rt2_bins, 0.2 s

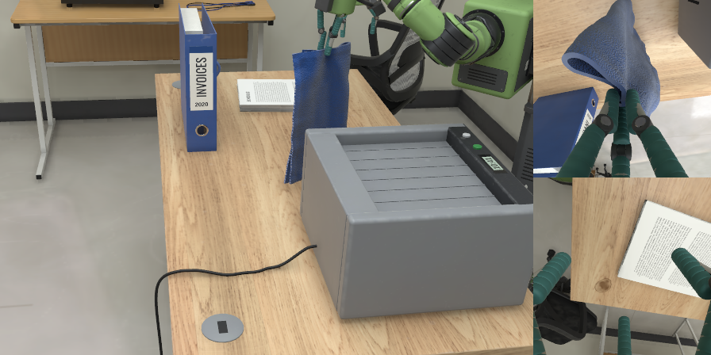R 474 54 225, 0 0 -100, 0 100 0, 102. L 275 544 344, 14 4 -99, -86 50 -10, 8. Camera -484 1851 839, 50 -72 -48, -81 -58 4

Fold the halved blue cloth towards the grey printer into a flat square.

0 128 128 128 128 128 128 0 128 128 128 128 128 128 234
